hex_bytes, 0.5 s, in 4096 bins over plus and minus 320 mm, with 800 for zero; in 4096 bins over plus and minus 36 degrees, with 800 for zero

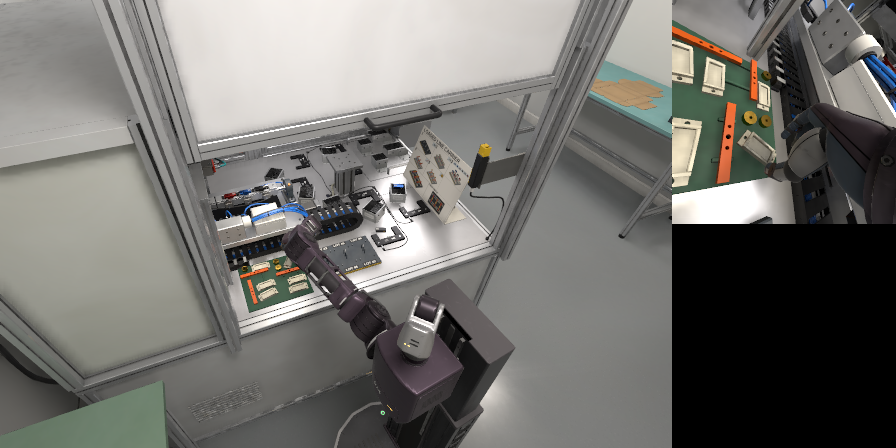R -189 1172 1063, 3 100 10, -97 0 24, 25, tips 13 13 104, 13 65 105, 5 37 63, -8 34 56, -18 32 50. Base. Camera 1252, 0 69 72, 100 0 0

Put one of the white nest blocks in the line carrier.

7CE7FE8838048067D2B09800800800800800800800800800800800800800800800800800800
